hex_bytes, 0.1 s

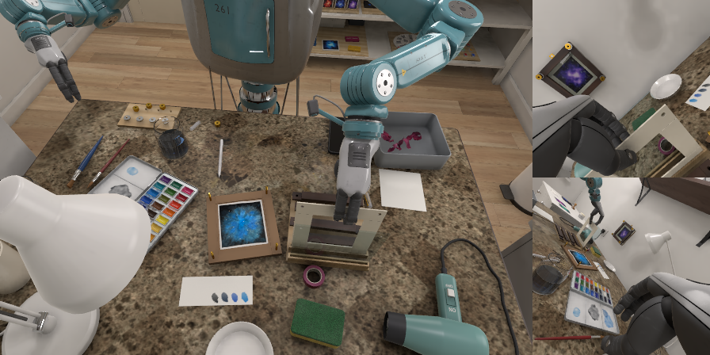R -478 499 640, 18 94 -29, 51 -34 -79, 34, tips 15 23 124, 21 71 126, 5 71 125. L 135 499 303, -2 99 -15, 11 15 98, 10, tips 15 -34 125, 21 -59 125, 4 -60 126. Base. Camera 672, 0 80 60, 100 0 0

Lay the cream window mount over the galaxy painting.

800800800800800800A49800800800800800800800800800800800800800800800FFF800800800800800800800800800800800800
